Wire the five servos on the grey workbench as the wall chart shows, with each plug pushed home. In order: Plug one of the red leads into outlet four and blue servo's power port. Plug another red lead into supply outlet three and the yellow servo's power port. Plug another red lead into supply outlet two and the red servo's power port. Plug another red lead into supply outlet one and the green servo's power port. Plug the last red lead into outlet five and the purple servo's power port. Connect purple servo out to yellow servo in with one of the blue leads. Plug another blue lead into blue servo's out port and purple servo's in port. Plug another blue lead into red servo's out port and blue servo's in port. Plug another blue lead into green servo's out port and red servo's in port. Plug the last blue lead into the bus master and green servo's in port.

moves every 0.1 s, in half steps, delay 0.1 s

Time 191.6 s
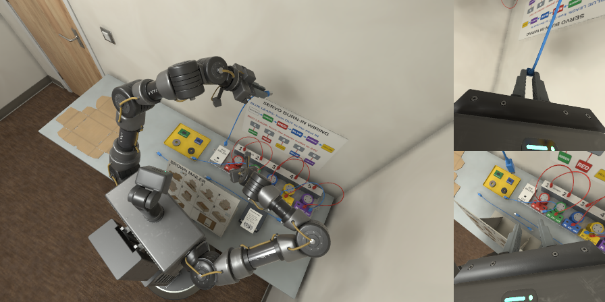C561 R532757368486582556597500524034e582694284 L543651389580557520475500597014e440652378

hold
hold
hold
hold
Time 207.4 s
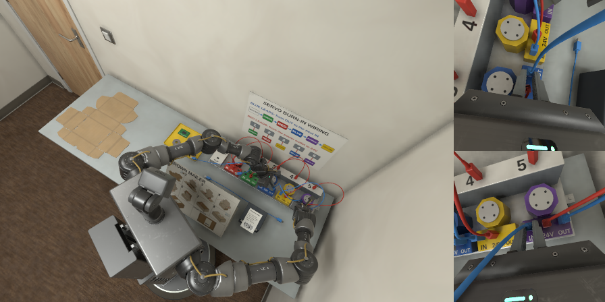C561 R629837354530581550586500449014e591751267 L591837376550581471449501414014e498762407

L500494500
hold
hold
hold
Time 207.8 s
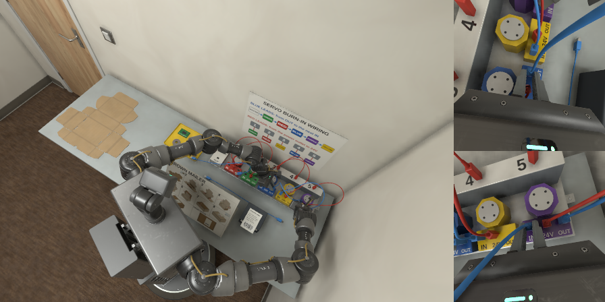C561 R629837354529582549586500449014e591751267 L592837376549582471449500414014e499762407

hold
L498498499500500500500
hold
hold
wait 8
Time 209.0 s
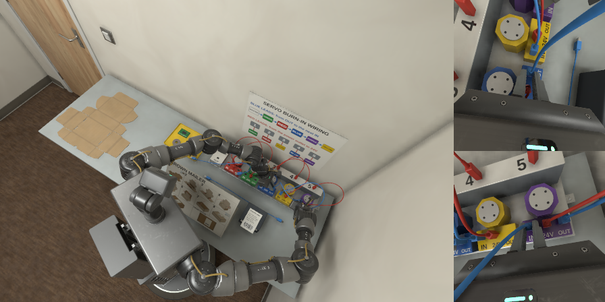C561 R629837354529582549586500449014e591751267 L592837375549582471449500414014e499762406

hold
R500496500501500498510 L498498499500500500510
R500496500501500498507 L498498499500500500507
hold
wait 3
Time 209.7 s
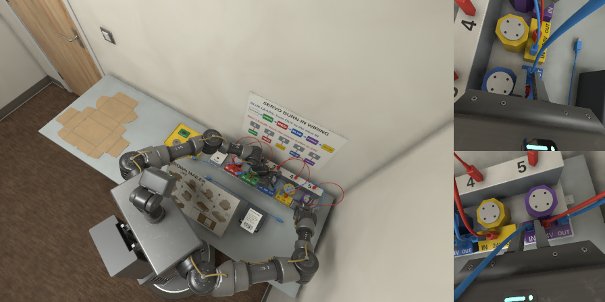C561 R629836354530582549586500449021e591751267 L592837375549582471449500414014e499762406

R498500499
hold
hold
R499494497 L497492503
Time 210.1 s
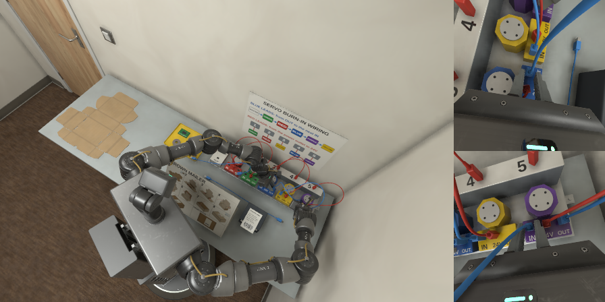C561 R629836354530582549586500449021e591751267 L591837375549582471449500414021e499762406

R496484494 L491480507499500497500
R489462483 L478458513
R482438474 L458440520
R475412460 L436420527500500500500
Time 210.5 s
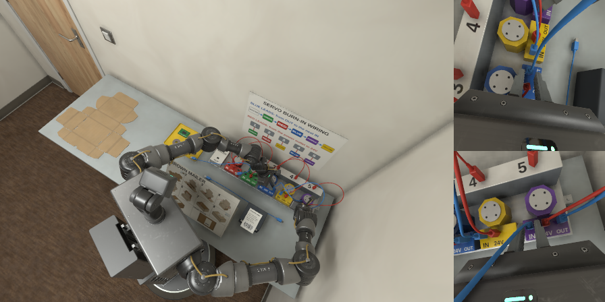C561 R628832352530582549586500449021e592747262 L589832377550582471449500414021e495759414

R468396449 L414408529
R463384441500498500500e499426420 L399402529e425444593
R457378438498496499500e492420422 L390400530
R449376444495486492500e487420428 L390396528
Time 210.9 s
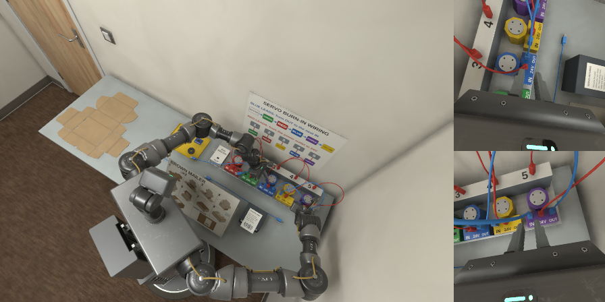C561 R622812342530581550586499449021e592734248 L573814382550582471449501414021e481749431

R441376453492472482500e483428438 L397390527
R434384472487454467500e482430452 L412378522
R430398488482442459500e483434472 L424370518
R431420507478432451500e487442495 L441364514
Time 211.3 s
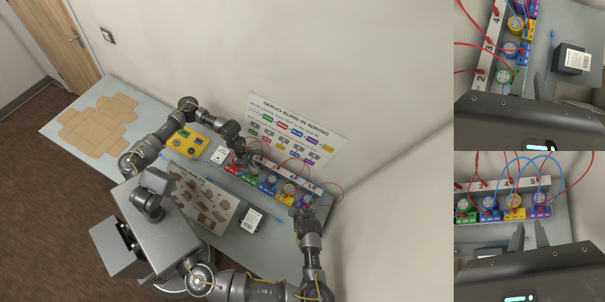C561 R610789335532579552593483469021e588721238 L554793387551581471449501414021e467735441

R435442524476428446500 L454364512
R439462536475426443500 L472388506
R442472544474428440500 L488418504
R446476545474428440500 L497456501
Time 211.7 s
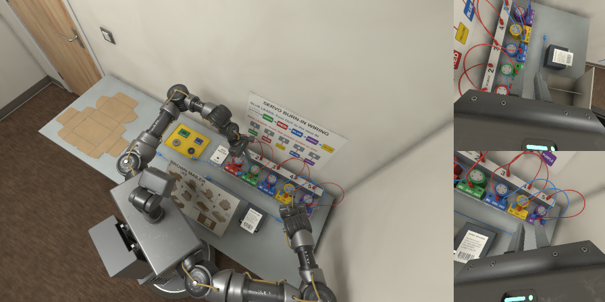C561 R598778339535576556584449517021e587713243 L546769389550581471449501414021e462722442

R445476547474430439500e495466556 L500480500
R444476545473432438500e491460561
R441474546473432438500e487458566
R441474546471434437500 L500500500
